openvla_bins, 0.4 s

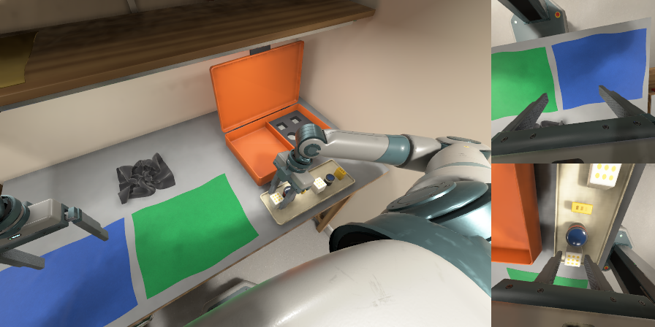R 110 120 705, -22 69 69, 48 69 -54, 56. L -418 205 491, 0 61 79, -88 37 -29, 128. Base. Head -28 52. Camera 1473, 0 -61 -79

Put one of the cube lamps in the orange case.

128 129 128 128 128 128 111 128 128 128 128 128 128 255 128 128 128 128 128
